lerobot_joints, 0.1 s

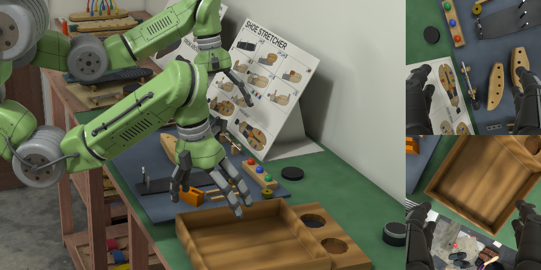R joints 30 -32 67 92 120 156 146, 403 -350 144, 23 -1 -97, 50 -86 12, 126, tips 18 -74 147, 18 74 147, -18 74 147, -18 -74 147. L joints -10 23 38 56 139 139 122, 618 45 152, 10 -23 -97, -93 33 -18, 126, tips 18 74 147, 18 -74 147, -18 -74 147, -18 74 147. Torso joints 724. Base. Camera -99 -1367 816, 39 82 -43, 91 -42 2
{"right_j1.pos": 29.6, "right_j2.pos": -31.6, "right_j3.pos": 67.1, "right_j4.pos": 92.1, "right_j5.pos": 119.7, "right_j6.pos": 156.0, "right_j7.pos": 146.0, "right_grip.pos": 100, "right_thumb_x.pos": 18.4, "right_thumb_y.pos": -73.8, "right_thumb_z.pos": 146.7, "right_index_x.pos": 18.4, "right_index_y.pos": 73.6, "right_index_z.pos": 146.7, "right_middle_x.pos": -18.4, "right_middle_y.pos": 73.6, "right_middle_z.pos": 146.7, "right_ring_x.pos": -18.4, "right_ring_y.pos": -73.7, "right_ring_z.pos": 146.7, "left_j1.pos": -10.4, "left_j2.pos": 23.2, "left_j3.pos": 38.0, "left_j4.pos": 56.4, "left_j5.pos": 139.5, "left_j6.pos": 139.4, "left_j7.pos": 121.5, "left_grip.pos": 100, "left_thumb_x.pos": 18.4, "left_thumb_y.pos": 74.0, "left_thumb_z.pos": 146.6, "left_index_x.pos": 18.4, "left_index_y.pos": -74.1, "left_index_z.pos": 146.5, "left_middle_x.pos": -18.4, "left_middle_y.pos": -74.1, "left_middle_z.pos": 146.5, "left_ring_x.pos": -18.4, "left_ring_y.pos": 74.1, "left_ring_z.pos": 146.5, "t1.pos": 724.2, "forward.pos": 0.0, "left.pos": 0.0, "turn_left.pos": 0.0}

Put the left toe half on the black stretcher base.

{"right_j1.pos": 29.5, "right_j2.pos": -31.5, "right_j3.pos": 67.0, "right_j4.pos": 92.1, "right_j5.pos": 119.7, "right_j6.pos": 155.9, "right_j7.pos": 146.1, "right_grip.pos": 100, "right_thumb_x.pos": 18.4, "right_thumb_y.pos": -73.8, "right_thumb_z.pos": 146.7, "right_index_x.pos": 18.4, "right_index_y.pos": 73.6, "right_index_z.pos": 146.7, "right_middle_x.pos": -18.4, "right_middle_y.pos": 73.6, "right_middle_z.pos": 146.7, "right_ring_x.pos": -18.4, "right_ring_y.pos": -73.6, "right_ring_z.pos": 146.7, "left_j1.pos": -10.4, "left_j2.pos": 23.1, "left_j3.pos": 38.0, "left_j4.pos": 56.1, "left_j5.pos": 139.0, "left_j6.pos": 139.4, "left_j7.pos": 121.3, "left_grip.pos": 100, "left_thumb_x.pos": 18.4, "left_thumb_y.pos": 72.0, "left_thumb_z.pos": 146.6, "left_index_x.pos": 18.4, "left_index_y.pos": -72.1, "left_index_z.pos": 146.5, "left_middle_x.pos": -18.4, "left_middle_y.pos": -72.1, "left_middle_z.pos": 146.5, "left_ring_x.pos": -18.4, "left_ring_y.pos": 72.1, "left_ring_z.pos": 146.5, "t1.pos": 724.2, "forward.pos": -0.1, "left.pos": 0.1, "turn_left.pos": 0.0}
